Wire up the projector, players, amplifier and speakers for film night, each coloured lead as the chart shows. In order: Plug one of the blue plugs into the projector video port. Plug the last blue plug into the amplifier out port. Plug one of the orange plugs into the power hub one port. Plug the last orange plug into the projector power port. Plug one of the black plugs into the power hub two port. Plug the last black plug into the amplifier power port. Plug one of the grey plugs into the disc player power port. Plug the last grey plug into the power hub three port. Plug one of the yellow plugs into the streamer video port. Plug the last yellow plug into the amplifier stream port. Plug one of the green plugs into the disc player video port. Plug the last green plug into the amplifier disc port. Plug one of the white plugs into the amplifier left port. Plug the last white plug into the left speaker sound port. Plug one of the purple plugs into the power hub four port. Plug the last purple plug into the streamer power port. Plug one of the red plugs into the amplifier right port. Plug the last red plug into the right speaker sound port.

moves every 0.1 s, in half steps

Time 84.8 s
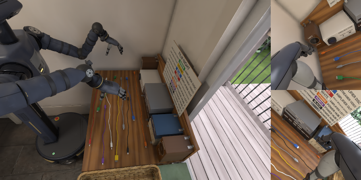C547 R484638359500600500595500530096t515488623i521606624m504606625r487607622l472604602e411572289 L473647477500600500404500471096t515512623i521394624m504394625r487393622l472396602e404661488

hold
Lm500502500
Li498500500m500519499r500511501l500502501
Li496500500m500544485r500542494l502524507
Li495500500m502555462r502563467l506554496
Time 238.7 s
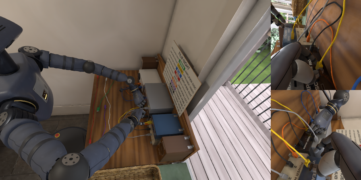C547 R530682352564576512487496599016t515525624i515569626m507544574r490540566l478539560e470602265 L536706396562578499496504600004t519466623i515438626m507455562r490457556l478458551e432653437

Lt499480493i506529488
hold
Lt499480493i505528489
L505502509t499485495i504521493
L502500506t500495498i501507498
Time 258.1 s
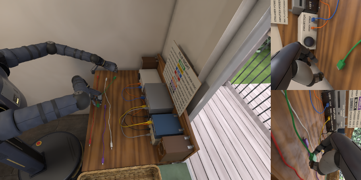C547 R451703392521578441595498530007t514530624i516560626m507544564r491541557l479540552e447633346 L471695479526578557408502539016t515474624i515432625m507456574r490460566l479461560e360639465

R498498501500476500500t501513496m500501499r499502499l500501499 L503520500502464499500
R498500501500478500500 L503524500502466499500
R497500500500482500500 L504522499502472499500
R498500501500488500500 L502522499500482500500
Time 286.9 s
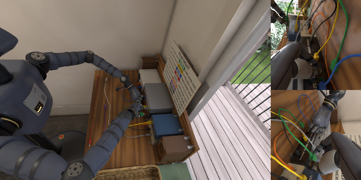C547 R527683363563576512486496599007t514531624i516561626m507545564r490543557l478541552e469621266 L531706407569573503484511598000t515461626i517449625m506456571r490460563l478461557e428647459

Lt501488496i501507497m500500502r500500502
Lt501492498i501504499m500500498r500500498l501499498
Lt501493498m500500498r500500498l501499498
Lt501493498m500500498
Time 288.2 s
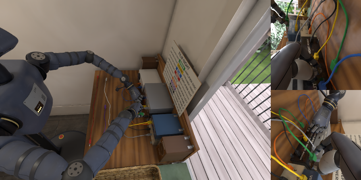C547 R527683363563576512486496599007t514531624i516561626m507545564r490543557l478541552e469621266 L531706407569573503484511598000t514462625i518450625m506456571r490459563l479460557e428647459

Lt500497499m500500503r500500502l500500502
Lt500496499r500500502
Lt500493498i500503499m501500500r499500500l501500500
Lt501493498m500500497r500500498l501500498
L499500498501496502500t501495498i500502499m500500498l500500498
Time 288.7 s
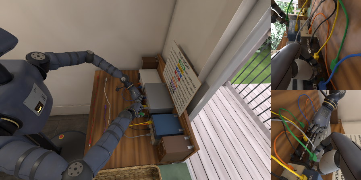C547 R527683363563576512486496599007t514531624i516561626m507545564r490543557l478541552e469621266 L531706407569573504483511598000t514460625i517449625m506456571r490459564l479460558e428647459

L496504498504488505500t501504500i499493501m499500500r501500500l500501500
L493504498504484505500t501513500i498481502m500500503r500500502l500500502
L492504496504484505500t500515500i498479501e526430494
L491506492501488504500i499484499r499500502l500500501e536414481
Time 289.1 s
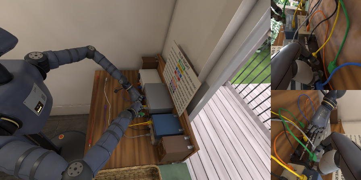C547 R527683363563576512486496599007t514531624i516561626m507545564r490543557l478541552e469621266 L530707406565575513473508596013t515473625i516434628m506456574r490460565l479461559e432637459

L491504495501488504500t500505499i500494497e546404468
Re498504497 L486508498502486506500i499498499e543412461
L485510507503484508500e536430459
L487508506504484505500e529442459
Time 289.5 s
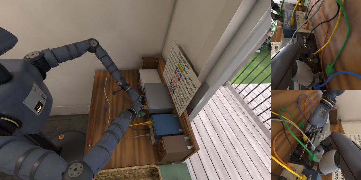C547 R527683363563576512486496599007t514531624i516561626m507545564r490543557l478541552e469621265 L527709406561577520463506593017t515475624i515430626m506456574r490460566l478461559e440619452

L483516508504484505500e522466467
L488512504504488505500t500500501e514480479
L488514502502492503500e507494489
L489516499e503502495
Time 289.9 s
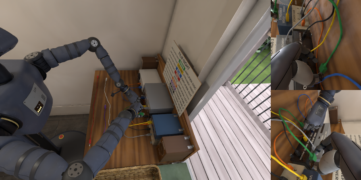C547 R527683363563576512486496599007t514531624i516561626m507545564r490543557l478541552e469622265 L525712407558578526456503590017t515475625i515430626m506456574r490460566l478461559e443614447

L490516500t500499500e500512503
L493514501i500501500e498510504
L496512501e498512504
L499508498
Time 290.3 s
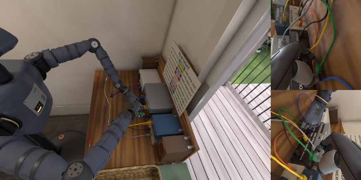C547 R527683363563576512486496599007t514531624i516561626m507545564r490543557l478541552e469622265 L523714407558577526455503589016t513474624i515431626m506456574r490460566l478461559e443616447

L500506500t502500500
Li500501499
Lt503500500
Li500501499
Rt501508498i501490497 Lt504500500
Lt503496500i500503500
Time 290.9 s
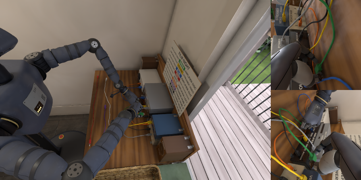C547 R527683363563576512486496599007t514531624i515561626m507545564r490543557l478541552e469622265 L523714407558577526455503589015t513475624i515432625m506456574r490460566l478461559e443617447

Lt502496501i500503501
Lt502496500
Lt502494500i500504500
Lt502494500i500506500
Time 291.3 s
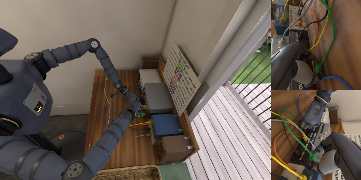C547 R527683363563576512486496599007t514531624i515561626m507545564r490543557l478541552e469622265 L523714407558577526455503590010t513471625i515435626m506456574r490460566l478461559e443617447

Li501506500
Lt502494500i501507500
Lt502495499i501506499
Lt503484496i503517495m500500498r500500498l501500499
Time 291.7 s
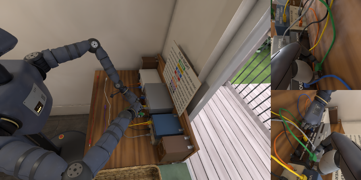C547 R527683363563576512486496599007t514531624i515561626m507545564r490543557l478541552e469622265 L523714407558577526456503590007t513469625i515437627m506456574r490460566l478461559e443617447

Lt504474490i505527489m500500497r500500497l501500497
Lt505470488i506531486m500500497
Lm500500497r500500497l501500497
L498506501m500500497r500500497
Lm500500497l501500498
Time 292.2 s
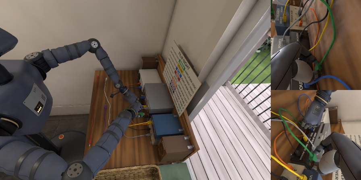C547 R527683363563576512486496599007t514531624i515561626m507545564r490543557l478541552e469622265 L524714407558577526456503590005t514467625i515438626m506456569r490460561l479461555e443617447

Lm500500497r500500497l500500498
hold
Lm500500497r500499497l500500498
hold
L498502501m500500497r500499498l500499498
L498498501501502502500
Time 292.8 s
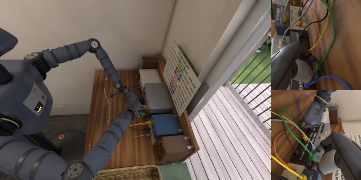C547 R527683363563576512486496599007t514531624i515561626m507545564r490543557l478541552e469622265 L524714407558577526456503590005t514467625i515438626m507456565r490459558l479460552e443617447

L503490500501510502500
L506482498500518500500t504476491i505526490m500499498r500499499l500499499
L510478497499524498500t503484495i503518494
L513478497499528498500m500499499r500499499l500499499
